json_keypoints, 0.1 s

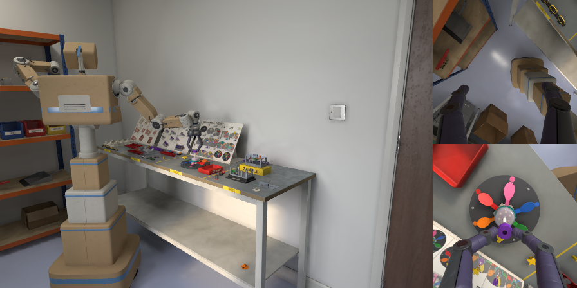R 37 -701 106, 1 -1 -100, 9 100 -1, 22, tips 0 -20 146, 0 19 146. L 334 350 381, 0 0 -100, 0 -100 0, 126, tips 0 75 146, 0 -74 147. Base. Camera -1812 -838 501, 98 0 -19, -1 -100 -1
{"right": {"points": [36.1, -700.2, 226.0, 35.4, -722.5, 106.3, 39.1, -680.4, 105.8], "thumb": [0.0, -19.7, 145.8], "index": [0.0, 19.1, 146.3]}, "left": {"points": [334.7, 349.5, 500.8, 334.4, 276.5, 380.7, 334.5, 422.6, 380.8], "thumb": [0.0, 74.6, 146.0], "index": [0.0, -74.0, 146.6]}, "base": [0.0, 0.0, 0.000]}

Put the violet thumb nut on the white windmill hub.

{"right": {"points": [29.3, -702.7, 223.7, 28.3, -716.6, 103.7, 29.6, -688.9, 103.7], "thumb": [0.0, -11.0, 142.8], "index": [0.0, 6.3, 142.3]}, "left": {"points": [334.5, 348.7, 501.3, 334.3, 276.0, 381.1, 334.3, 422.1, 381.4]}, "base": [0.2, 0.1, 0.000]}
